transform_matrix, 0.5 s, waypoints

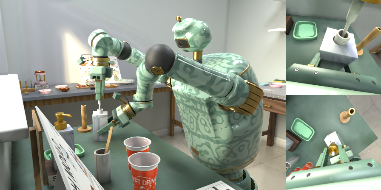R 570 -59 979, 5 -3 -100, -41 -91 1, 32. L 574 -60 841, 83 -15 -53, -18 -98 0, 58. Base. Camera 712 852 1171, -32 -92 -20, -94 33 0
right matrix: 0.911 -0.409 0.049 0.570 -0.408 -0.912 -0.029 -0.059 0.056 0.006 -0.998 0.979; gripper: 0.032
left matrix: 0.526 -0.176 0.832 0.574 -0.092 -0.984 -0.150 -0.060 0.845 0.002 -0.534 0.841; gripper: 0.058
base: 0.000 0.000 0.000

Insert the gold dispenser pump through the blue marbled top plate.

right matrix: 0.912 -0.409 0.009 0.570 -0.409 -0.912 -0.008 -0.059 0.011 0.004 -1.000 0.943; gripper: 0.022
left matrix: 0.526 -0.176 0.832 0.573 -0.092 -0.984 -0.150 -0.060 0.845 0.003 -0.534 0.841; gripper: 0.047
